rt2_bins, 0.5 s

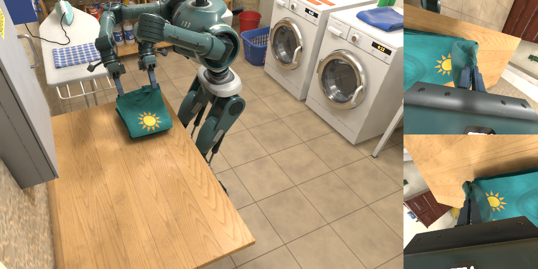R 443 117 188, -4 59 -80, -1 -80 -59, 4. L 302 120 188, 4 58 -81, 1 81 58, 7. Base. Camera 571 1220 928, -30 -67 -68, -91 41 0

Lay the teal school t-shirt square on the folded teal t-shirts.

0 128 105 106 137 127 128 252 127 105 106 137 128 128 240 128 128 128
